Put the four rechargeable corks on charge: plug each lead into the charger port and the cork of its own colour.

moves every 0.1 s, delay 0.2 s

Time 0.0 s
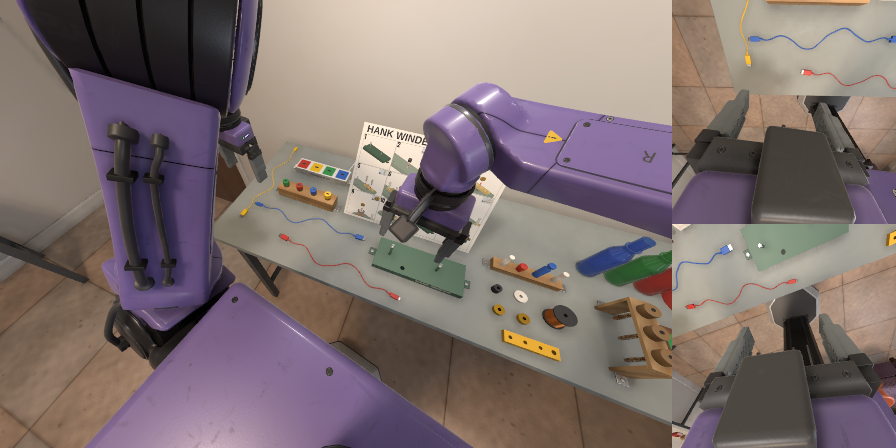C555 R537591300500600500585500447094e598528243 L446601358500600500585500447094e479510290

hold
B500500502
B500500509
B500500518
B500500529
L498500500 B500500538
B500500547
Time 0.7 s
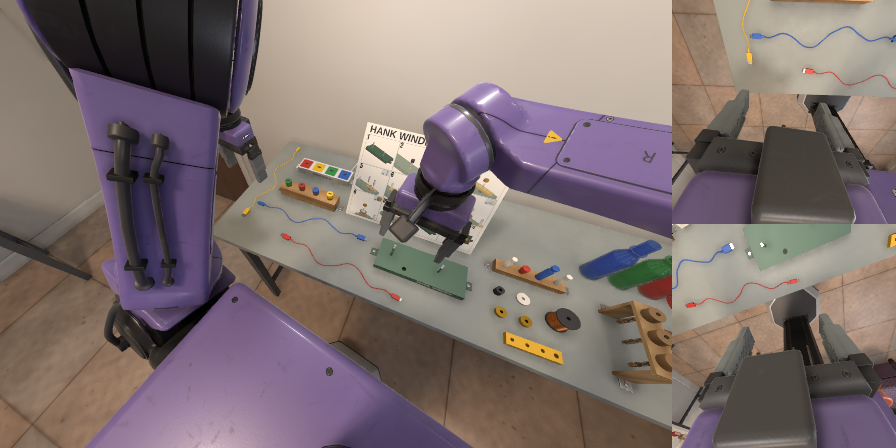C555 R537591300500600500585500447094e597528243 L445600358500600500585500447094e479510290

R499500500 B500500555
R499500500 L499500499 B500500563
B500500569
B500500575
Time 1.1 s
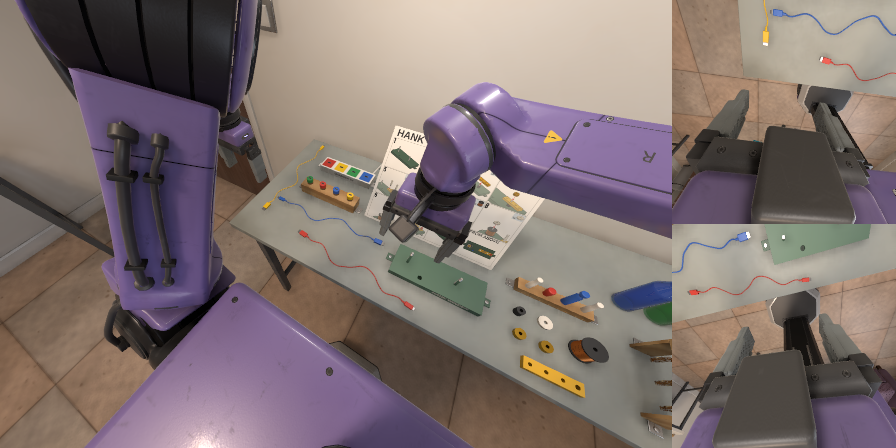C555 R537591300500600500585500447094e598528243 L445600358500600500585500447094e479510290

L499500500 B500500580
R499500500 L499500500 B500500584
B500500587
B500500589
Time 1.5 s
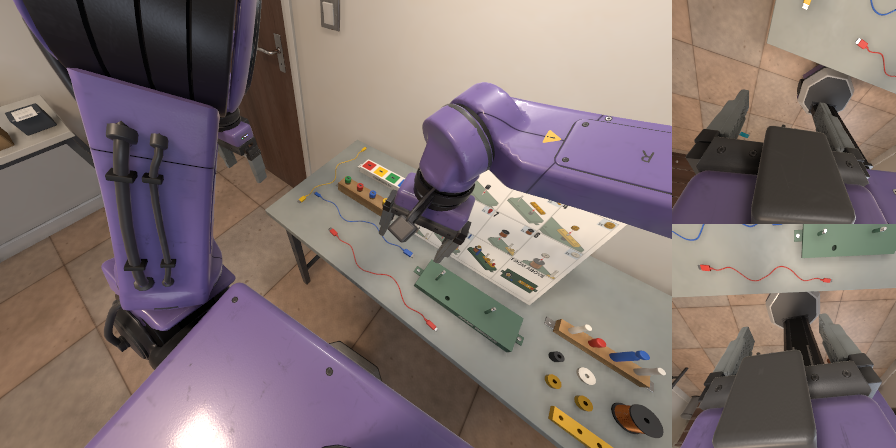C555 R537591300500600500585500447094e598528243 L445601357500600500585500447094e479510290

B500500590
B500500590
B500500589
B500500586
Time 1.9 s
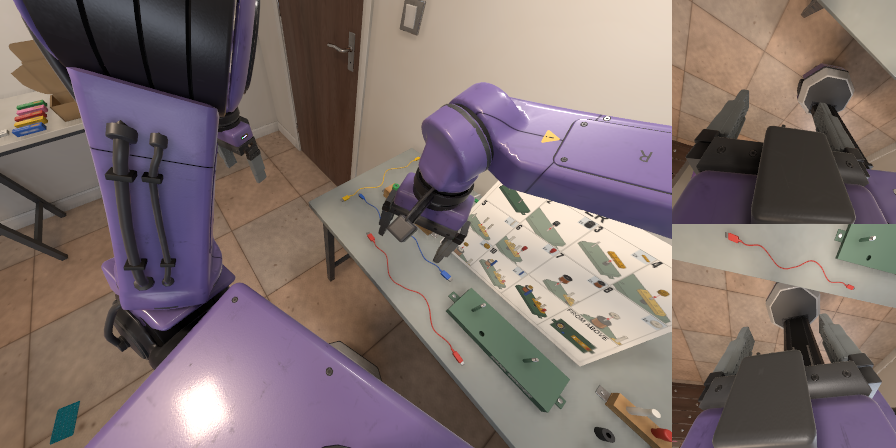C555 R536591300500600500585500447094e597528243 L445601357500600500585500447094e479510290

B500500583
B500500578
B500500573
B500500566
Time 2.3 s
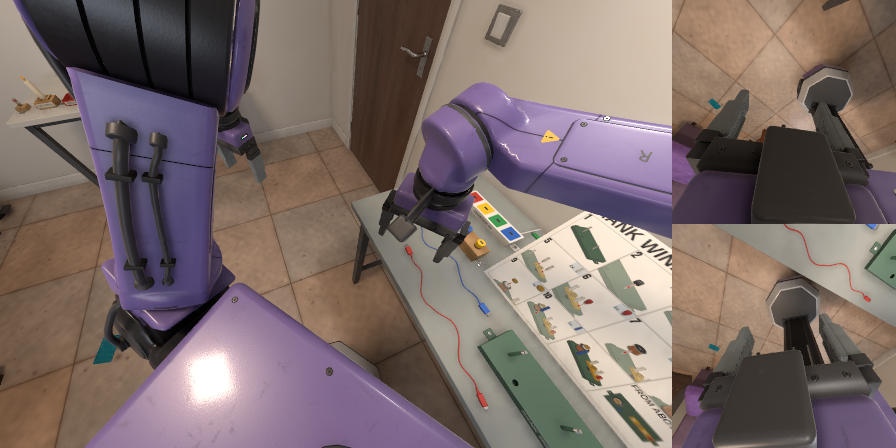C555 R536591300500600500585500447094e598528243 L445601357500600500585500447094e479510290

B500500559
B500500552
B500500543
R501499499 L501499500 B500500534
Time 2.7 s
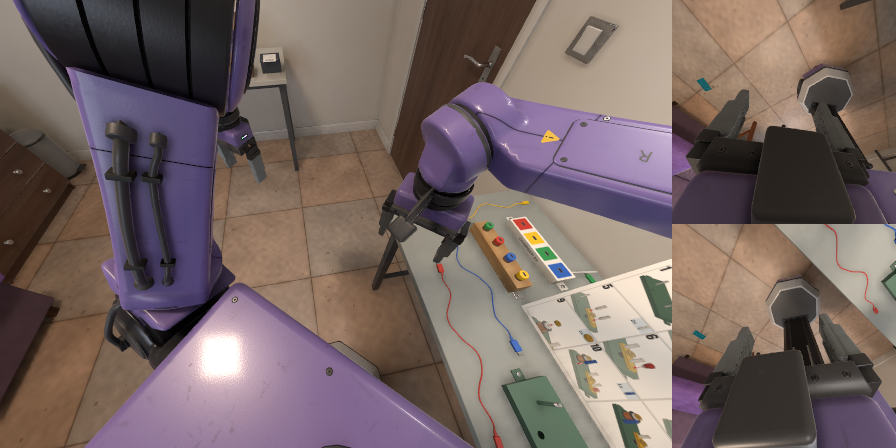C555 R537591300500600500585500447094e598528243 L445601357500600500585500447094e479510290

L502499500 B500500524
B500500515
R502500499 L503500500 B502500506
L502500500 B510500501
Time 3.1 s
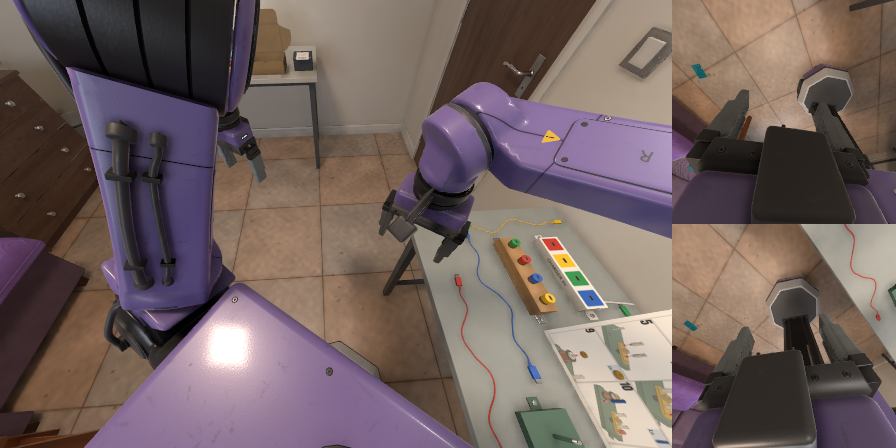C555 R537591300500600500585500447094e598528244 L445601358500600500585500447094e479510290

B523500499
B539500500
B552500500
B561500500
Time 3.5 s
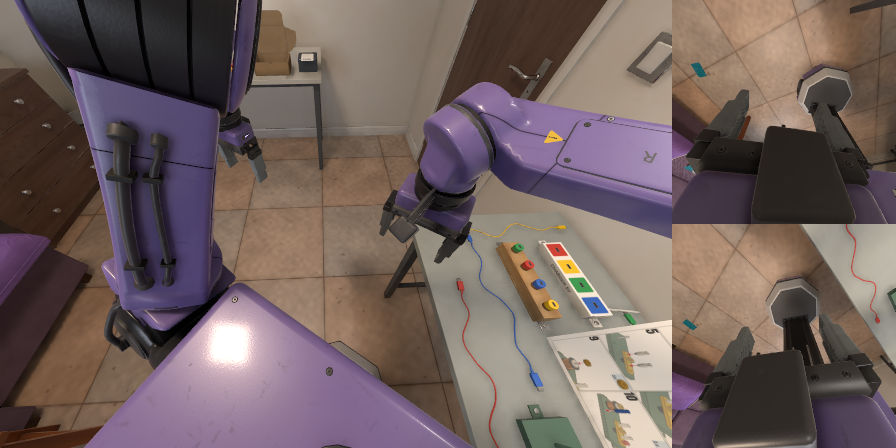C555 R537591300500600500585500447094e599528244 L446600358500600501585500447094e480510291

B565500500
B566500501
B562500501
B555500501
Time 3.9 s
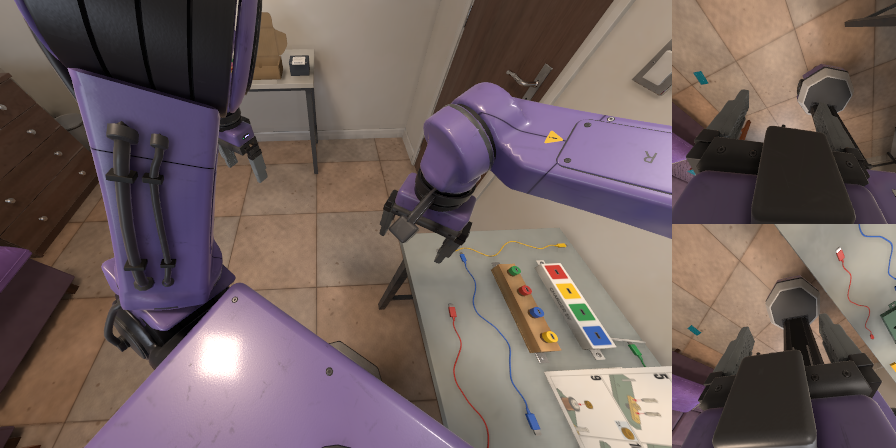C555 R537591300500600500585500447094e598528242 L446601358500600500585500447094e479510289

B544500500
B530500500
B514500500
B503500496
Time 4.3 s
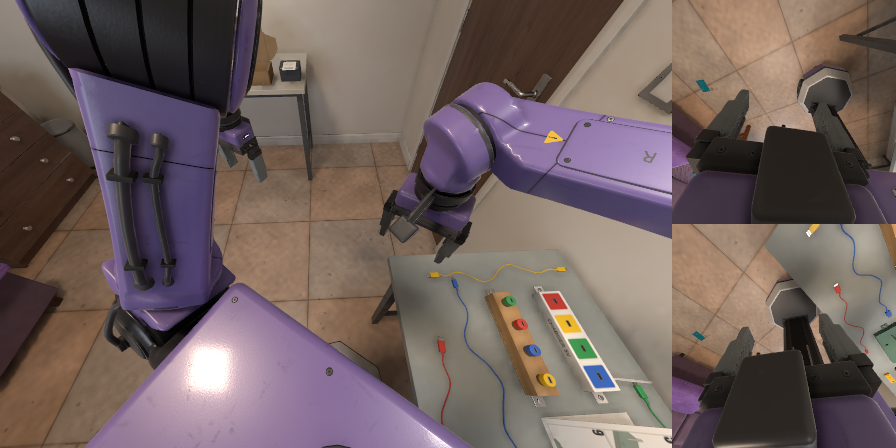C555 R537591300500600500585500447094e597528242 L445601357500600500585500447094e479510289

B499500488
B499500476
B500500465
B500500455
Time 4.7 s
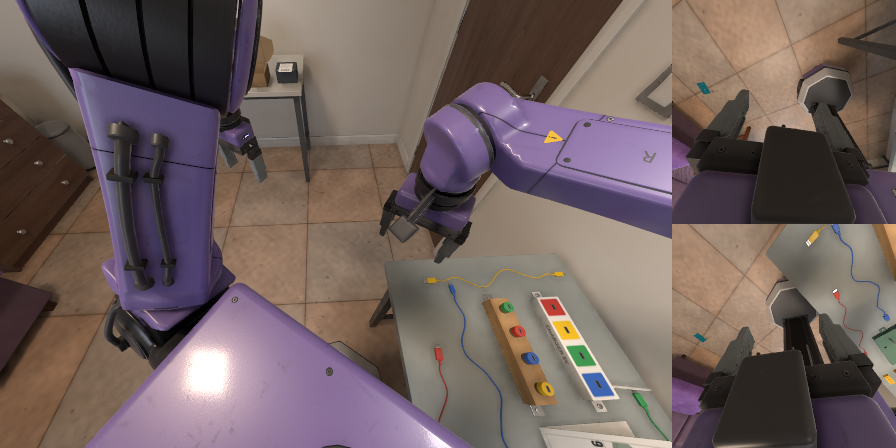C555 R537591300500600500585500447094e598528243 L446600358500600500585500447094e480510290

L503500501 B500500446
B500500438
R500499498 B500500431
B500500425
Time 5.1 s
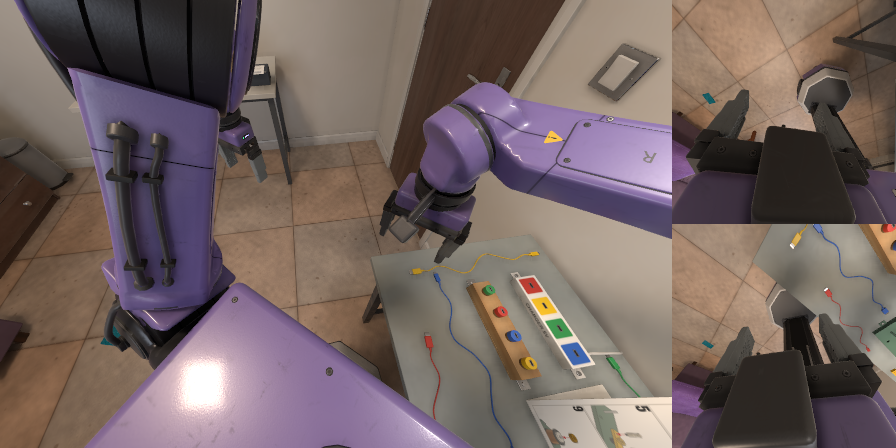C555 R537591300500600500585500447094e598528242 L446601358500600500585500447094e479510289

B500500420
L501500500 B500500415
R501500499 B500500412
B500500411
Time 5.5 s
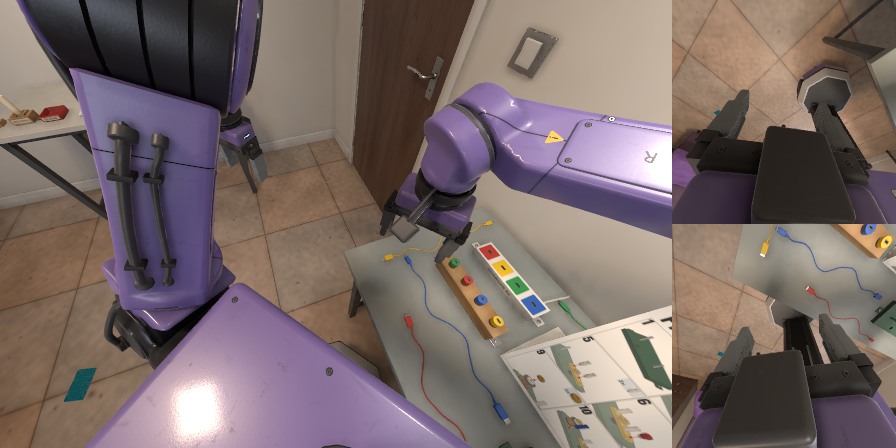C555 R537591300500600500585500447094e598528242 L446601358500600500585500447094e480510290

B500500411
B500500413
B500500415
B500500419
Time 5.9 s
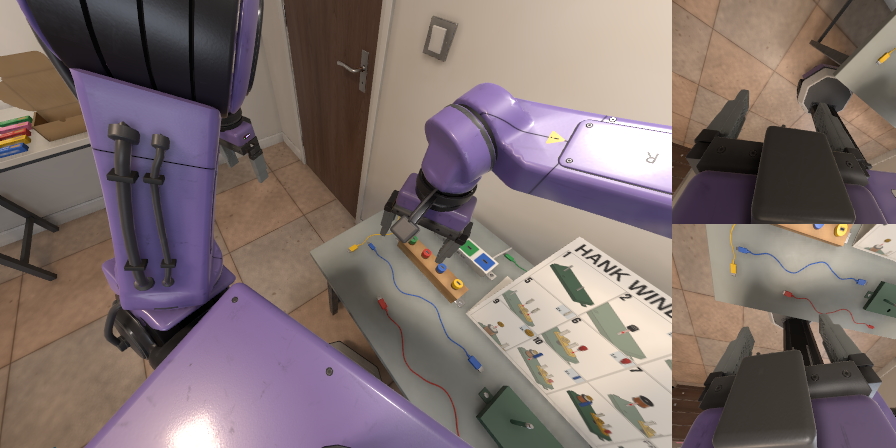C555 R537591300500600500585500447094e598528243 L446601358500600500585500447094e480510290

B500500423
B500500430
B500500438
L499500500 B500500446
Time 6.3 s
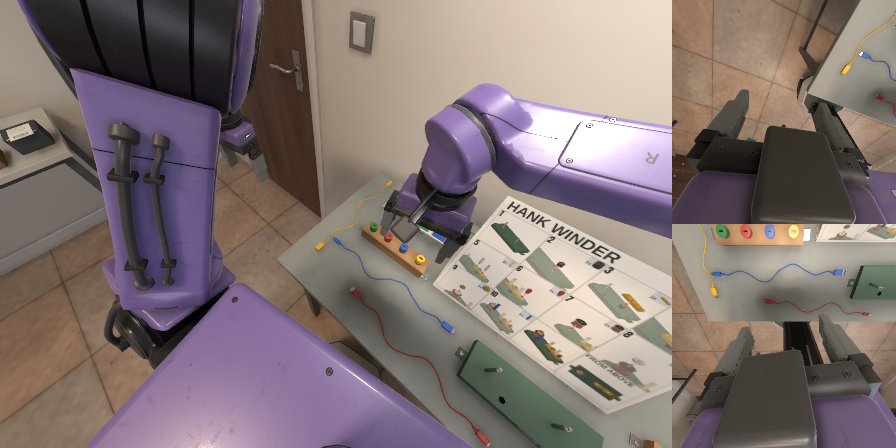C555 R537591300500600500585500447094e598528242 L446601358500600500585500447094e480510290

B500500455
R499500500 B500500465
L499500500 B500500475
R498500500 B500500486
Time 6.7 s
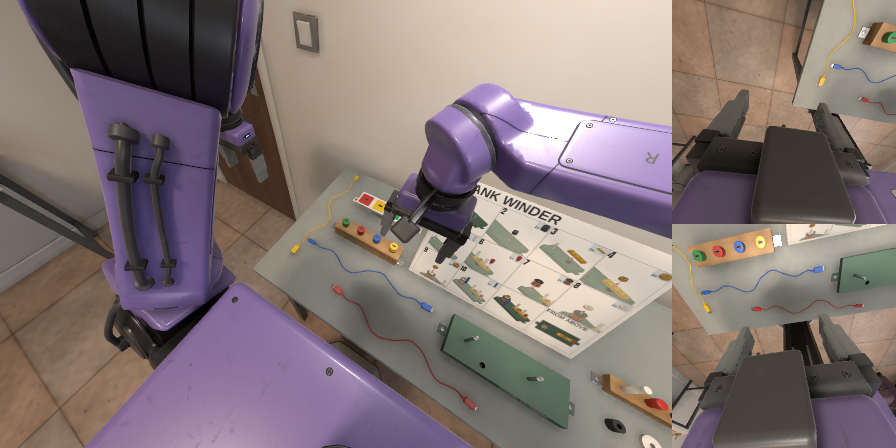C555 R537591300500600500585500447094e598528242 L446601358500600500585500447094e479510290

R498500501 L498500500
hold
hold
hold
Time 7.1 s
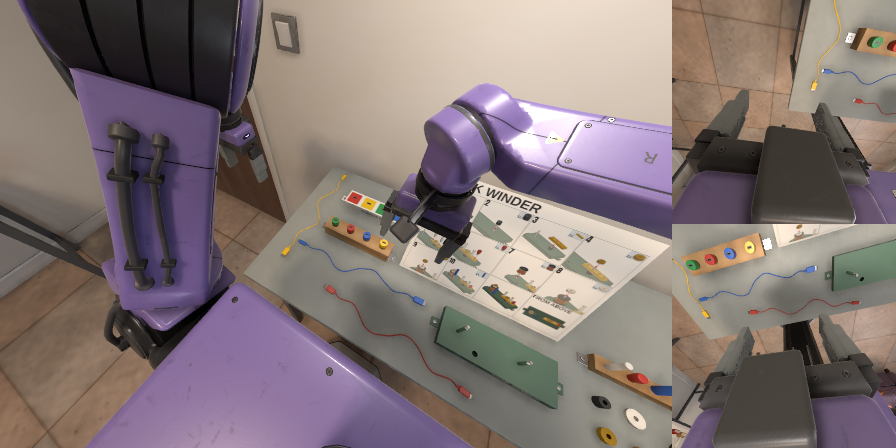C555 R537591300500600500585500447094e598528243 L446600358500600500585500447094e479510290

hold
hold
R500496500e500496500 L500496500e500496500
R500488500e500488500 L500488500e500488500
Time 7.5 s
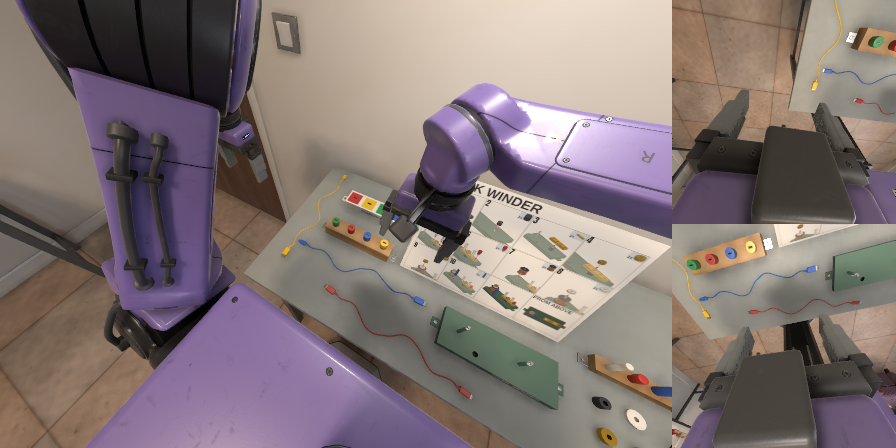C555 R537591300500600500585500447094e598528243 L446601358500600500585500447094e479510290

R500478500e500479500 L500478500e500479499
R500469499e499472499 L500469500e500473498
R500466499e499470499 L500466499e500471498
R500466499e499470499 L500467499e500471498
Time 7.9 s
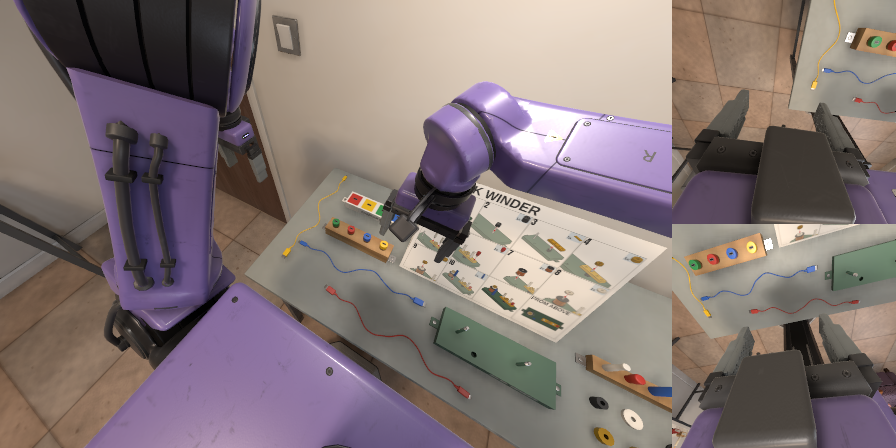C555 R537591300500600500585500447094e598528243 L446600358500600500585500447094e479510289

R500470500e500471500 L500470500e500471499
R500473500e500472500 L500473500e500471501
R500479500e501474502 L500478500e500472503
R500487500 L500487500
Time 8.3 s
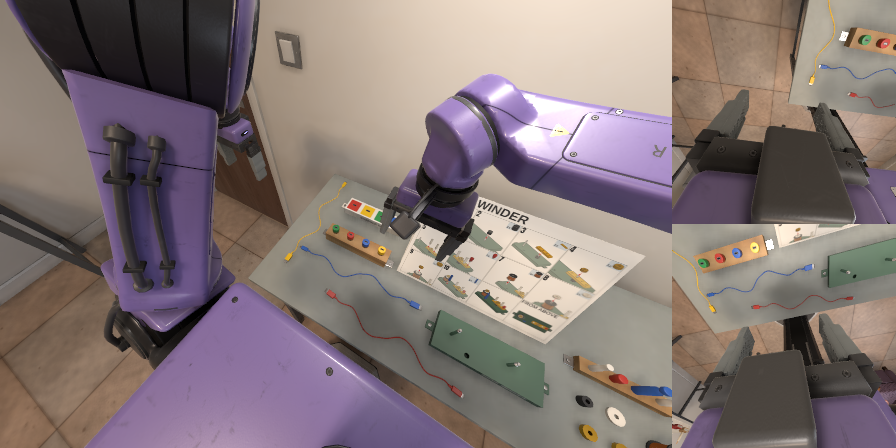C555 R537589300500600500585500447094e598528242 L446599358500600500585500447094e479509289

hold
hold
hold
hold
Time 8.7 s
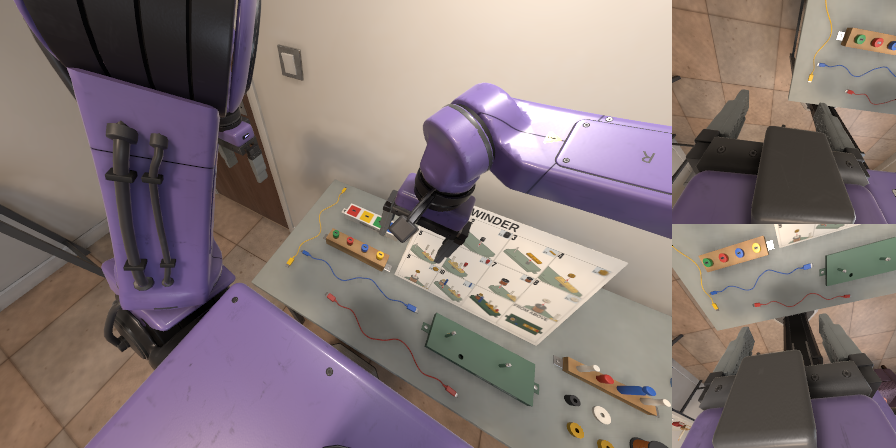C555 R537591300500600500585500447094e598528243 L446601358500600500585500447094e479510290

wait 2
L501501499499500500500
L503506495496501501500
L506516487490503504500e504504508
L510527476483505507500e506508514
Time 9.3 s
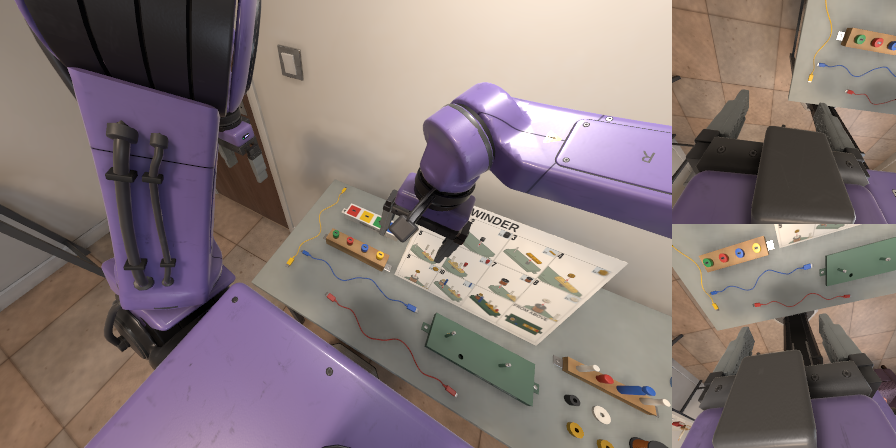C555 R537591300500600500585500447094e598528243 L446601358500600500585500447094e479510290

L513538464475508511500e509512521
L514545452467510515500e511518527
L512549442461514520500e514523533
L507547434457517526500e515529537
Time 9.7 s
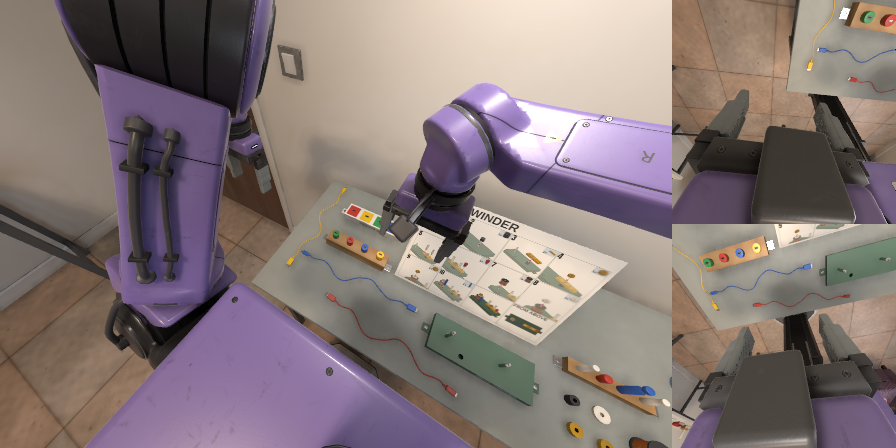C555 R537591300500600500585500447094e598528243 L448607352494599485583497444094e481512293

L502542431455522530500e516535539
L497536433456527534500e517541540
L495530441458534536500e516547540
L496526452463541535500e515552539
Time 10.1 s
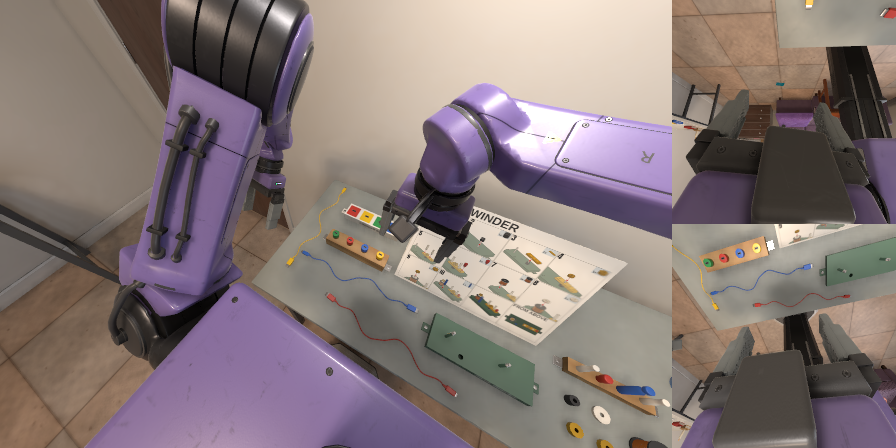C555 R537591300500600500585500447094e598528243 L451623333466579449574489434094e486520304

L501526466469547531500e513556537
L509530478476552524500e512558533
L521537487483555514500e509560529
L534544491489555504500e508560524
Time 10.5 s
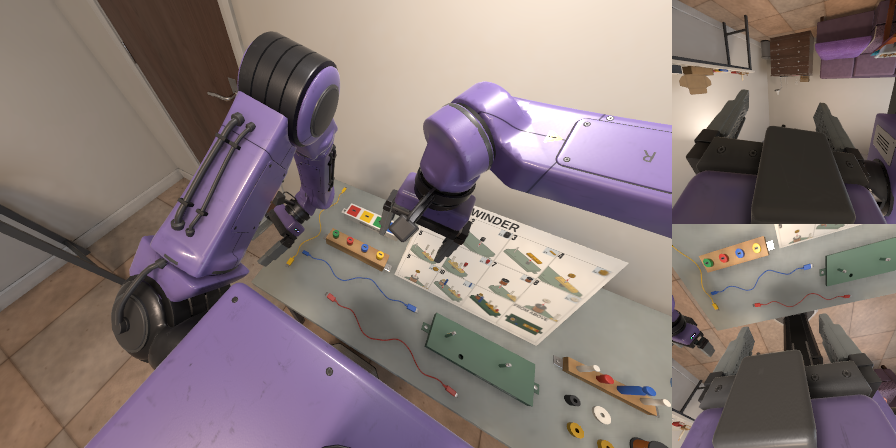C555 R537591300500600500585500447094e598528243 L450631316421532447549480415094e491535316

L547550491494552493500e503559521
L558552488499546483500e500557517
L567551484501539475500e498553513
L571546480503532470500e495548511
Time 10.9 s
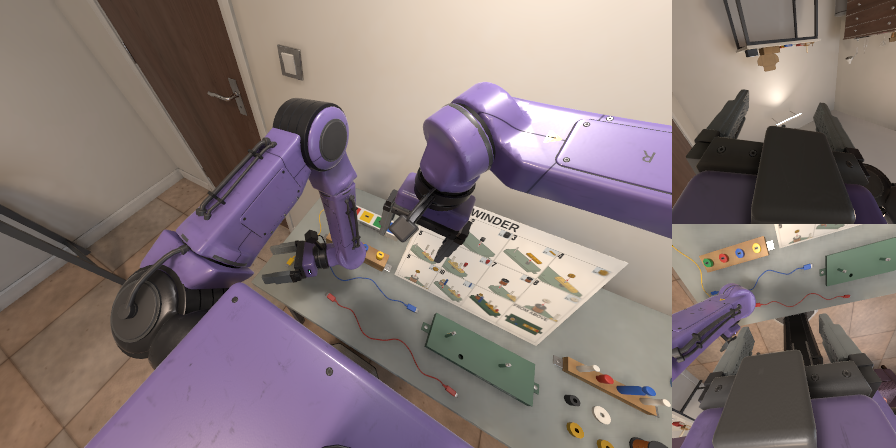C555 R537591300500600500585500447094e598528243 L458644312401516498497468405094e494554325

L571538479504524468500e496543508
L566529479504517468500e494538505
L558520481504511471500e495530503
L547514485503507475500e493526503
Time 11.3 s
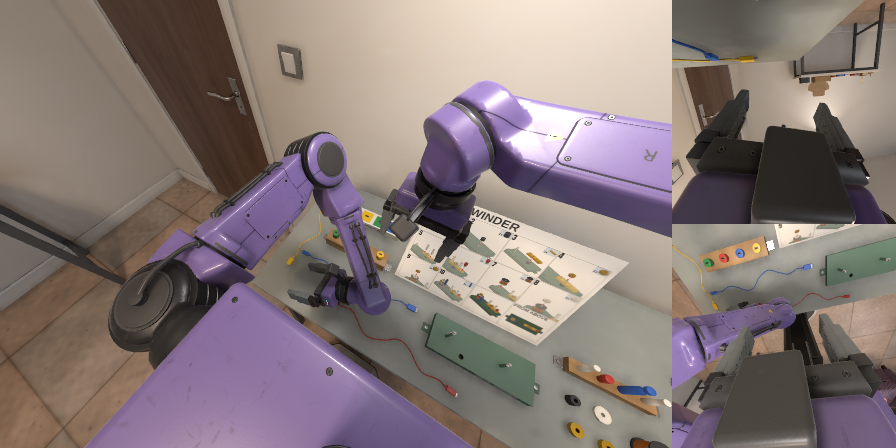C555 R537591300500600500585500447094e598528243 L479659307416542535453477415094e493570328

L535509489503504482500e495519502
L521504494502502488500
L510502497
hold
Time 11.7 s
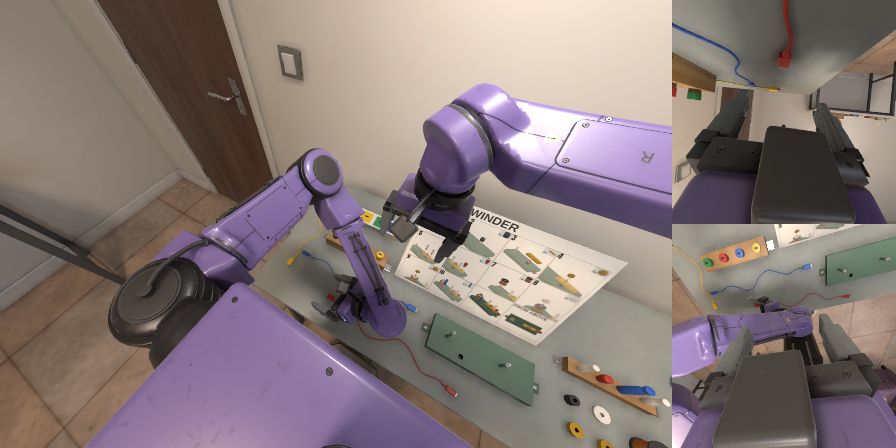C555 R537591300500600500585500447094e598528243 L496665301436562546440496420094e492579329

hold
hold
L499510501499500501460
L499520501499500501460
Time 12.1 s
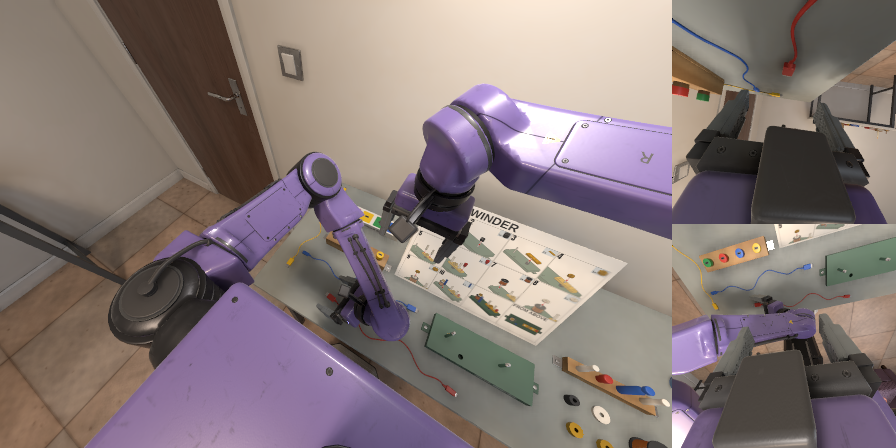C555 R537591300500600500585500447094e598528243 L499666301439564547439500420094e491581329

L499527501499500501460
L499527501e499524496
L500522500500501500460e498521497
L500517500500501499482
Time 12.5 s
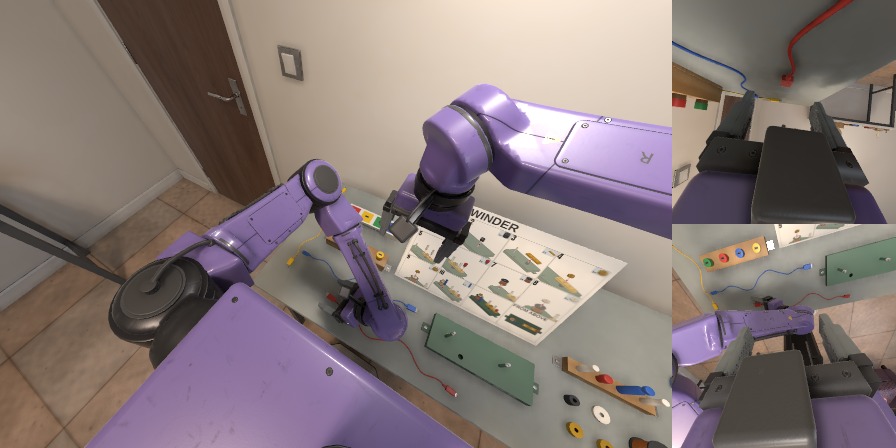C555 R537591300500600500585500447094e598528243 L499671301438564546439499420064e491584329

L500511500
hold
L499502500500500500500
L500500500500500500464
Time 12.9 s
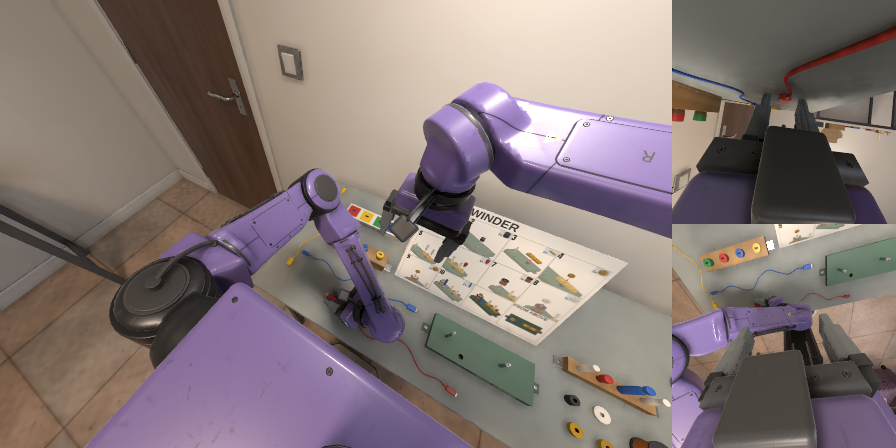C555 R537591300500600500585500447094e598528243 L499676301439564547439499421036e491590328

hold
hold
hold
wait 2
R512500493 L499486501
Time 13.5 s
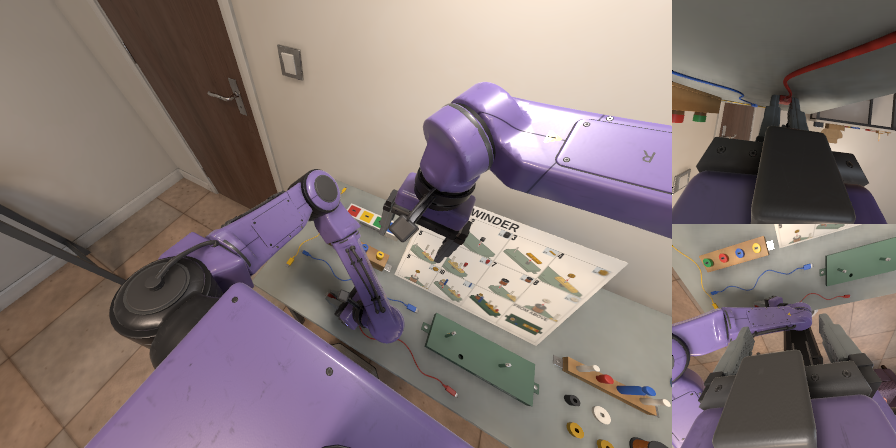C555 R537591300500600500585500447094e598528243 L499677301439564547439499421015e491590328

R526499486500501500500 L497471503
R545498476500504500500 L491453511e488459514
R559496467500508500500 L484443520e476449519
R568495462500512500500 L473447533501497498500e453452525
R571495460499514500500 L463458546502495495500e432459527
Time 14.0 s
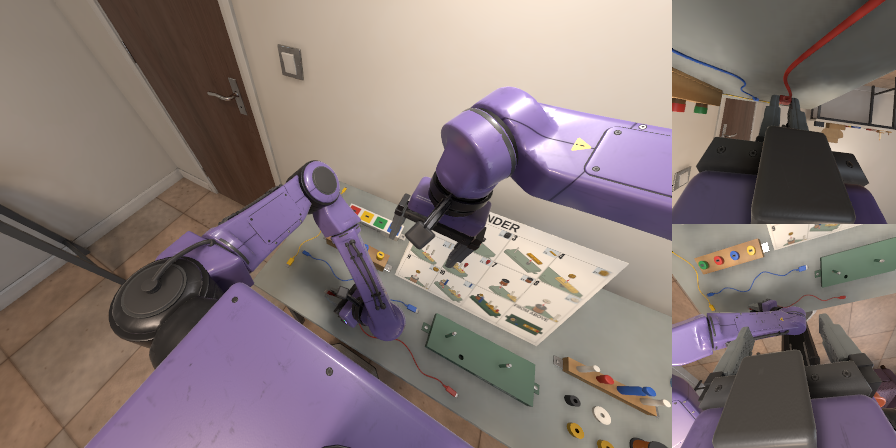C555 R541591298500600500585500447094e603529238 L498672301440565547439500421015e490584329

R572495460499515500500 L454473555503490490500e406473526
R571495460499516499500 L450484559504487485500
R572496460499516499500 L446491558504485481500
R572496460499516499500 L444495556505484479500e365503485
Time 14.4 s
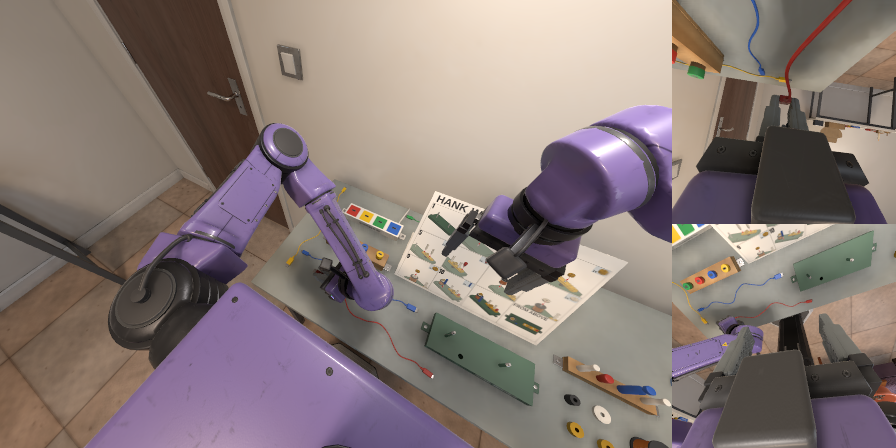C555 R564589286499600501576501435094e615532218 L488655314441567545442503419015e471570338

R572496459499515499500 L441496553505483479500e364510465
R572495459499516499500 L439497550505483479500e368519444
R572495459499516499500 L436497547505483479500
R571496461499515499500 L434498545506483479500
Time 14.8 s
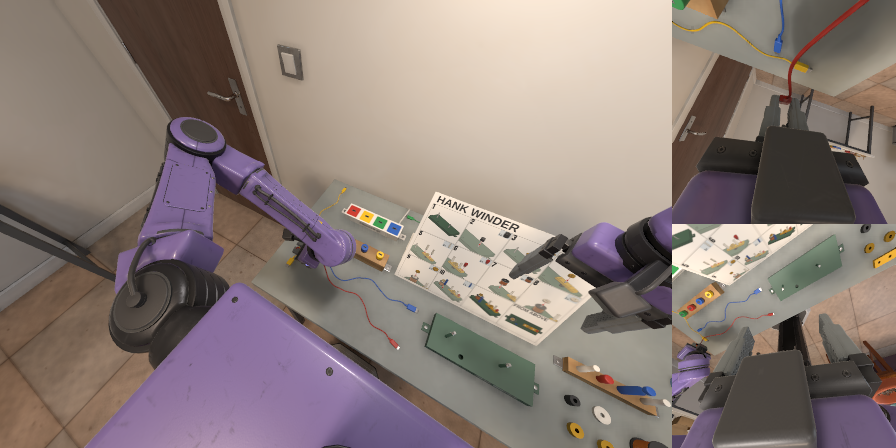C555 R587588273499600501564501423094e622540197 L472653332450578538459517410015e430569336

R561497466499511500500 L432498544506483479500
R547498474e502530476 L432498543506483479500
R529499483 L432498543505483479500
R515499492499502499500 L434498545505483479500
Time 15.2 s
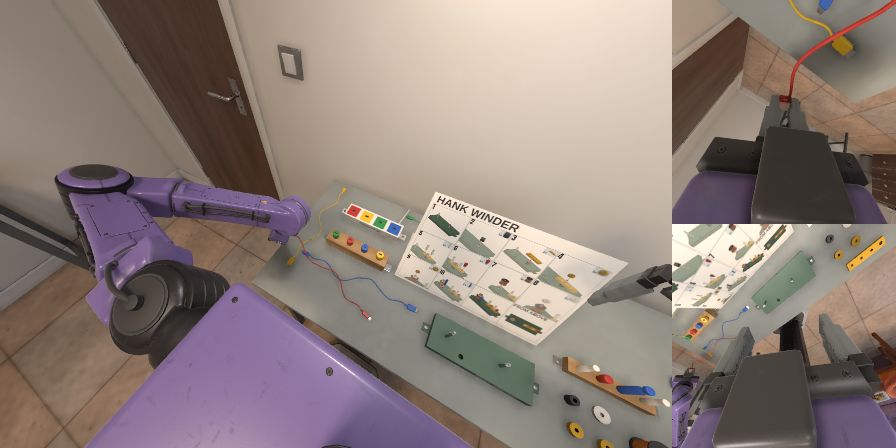C555 R609587261499600501552501414094e624551180 L452652346462586533482528406015e396577311

L447498548505483479500
L468497550506483479500
L506496543506483479500
L543496531505483479500
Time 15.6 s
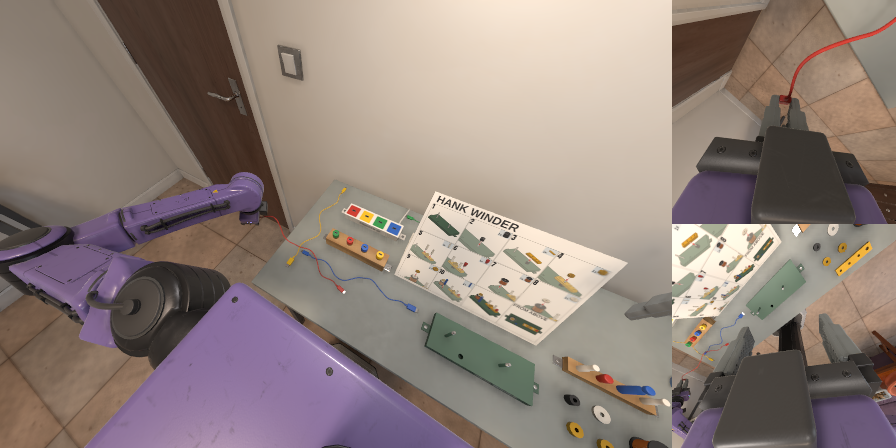C555 R616586257499600500549501413094e624556177 L432652360477592532507534406015e384586287

L570497519505484479500
L582497512504484478500
L585498509504484478500
L585497508504483478500
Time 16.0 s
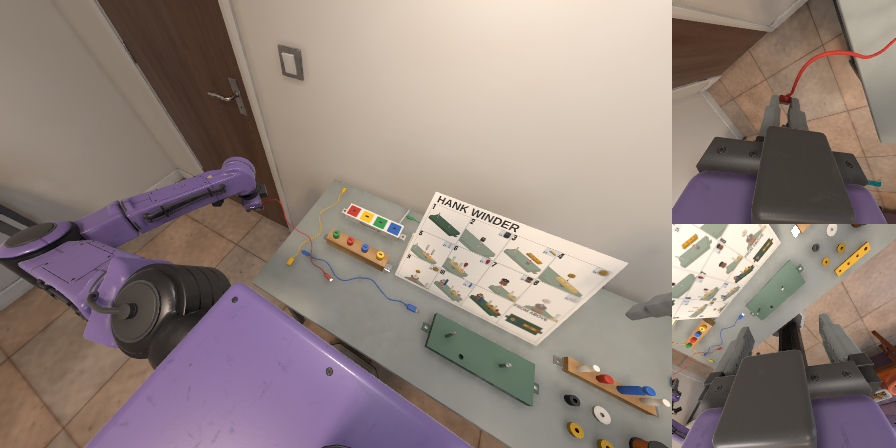C555 R617586257500600500549500413094e624556177 L439651372492593535531535412015e386585293

L585497508504483478500
L585497508504483478500
L585498508504484477500
L585499508505484477500
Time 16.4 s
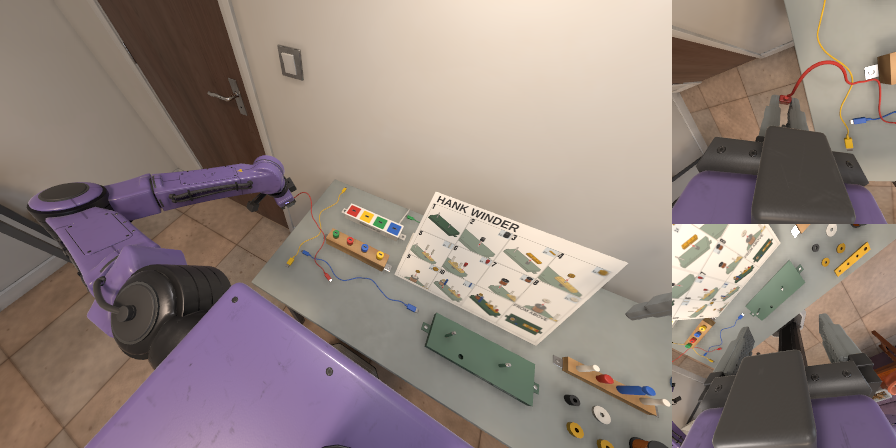C555 R616586257500600500549500413094e624556177 L465650375507592539554530421015e394578309

L585503508505484477500
L584508508505484478500e560491542
L580520508504484478500
L573530507504484478500
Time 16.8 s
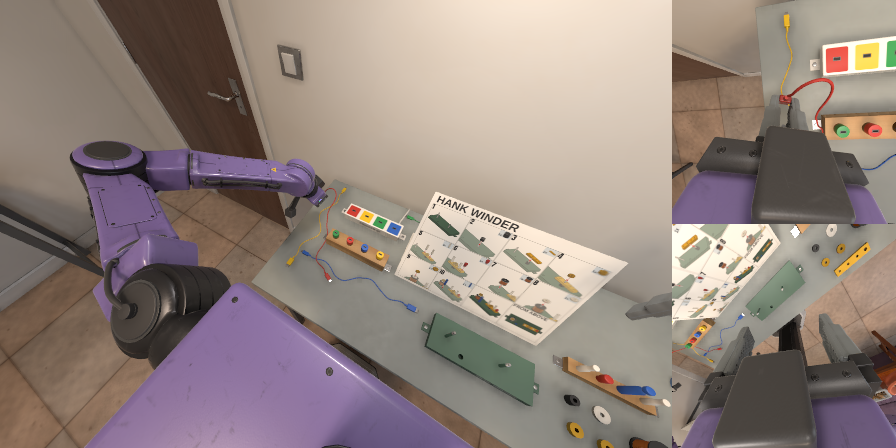C555 R616586257500600500549500413094e624556177 L491649378520586546573518434015e408569324

L555537504503488483500
L536536502502493489500
L517526500
hold
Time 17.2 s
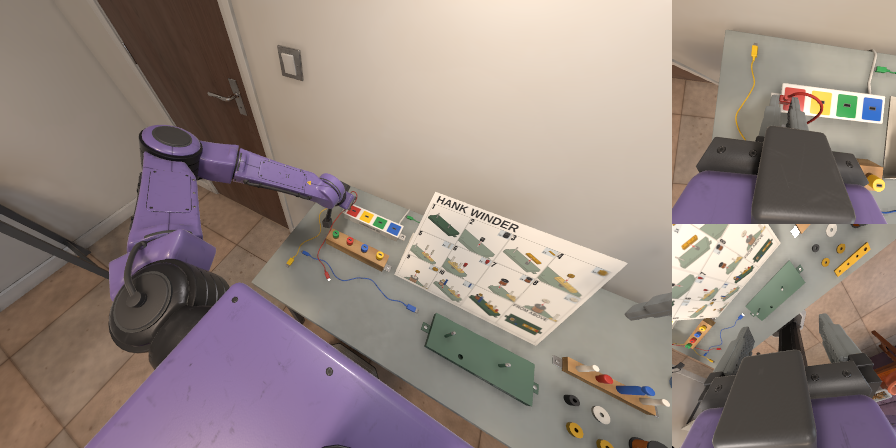C555 R616587257500600500549500413094e624556177 L514657381530579554586503449015e427571335

hold
hold
hold
hold
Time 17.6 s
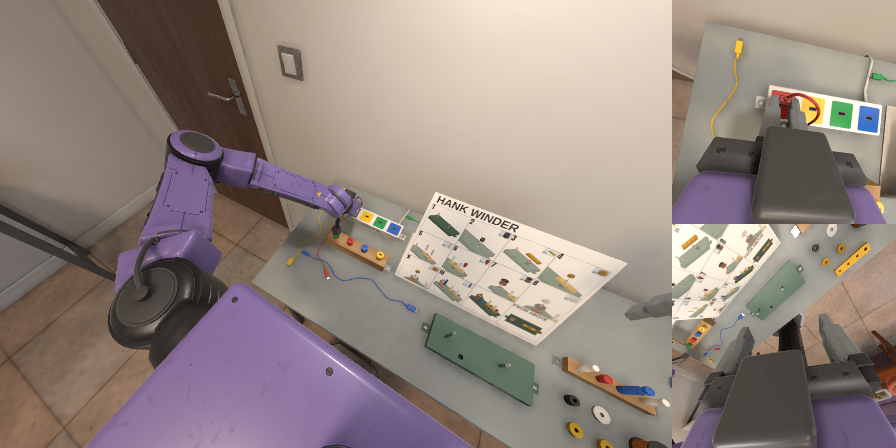C555 R616587257500600500549500413094e624556177 L519663381532577556587500451015e433575337

hold
hold
hold
L501504500
